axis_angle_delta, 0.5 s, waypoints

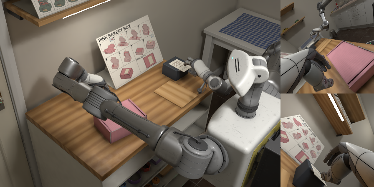R 593 -487 980, 74 -36 -56, 60 -2 80, 28, tips 15 29 134, 26 73 135, 7 73 136, -11 43 72. L 737 51 997, -2 -5 -100, 36 93 -5, 29, tips 15 -28 134, 25 -74 135, 7 -74 135, -11 -43 71. Base. Camera -237 875 2040, 51 -59 -62, -74 -67 3

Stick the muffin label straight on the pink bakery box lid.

right position: -0.4 -3.8 -4.2; rotation: -0.31 0.56 -0.77 0.2; gripper: 2.7; thumb: 0.0 0.0 0.0; index: -0.1 0.0 0.0; middle: 0.0 0.0 0.0; ring: 0.0 0.0 0.0
left position: 0.1 0.0 0.0; gripper: 3.0; thumb: 0.0 0.0 0.0; index: 0.0 0.0 0.0; middle: 0.0 0.0 0.0; ring: 0.0 0.0 -0.1
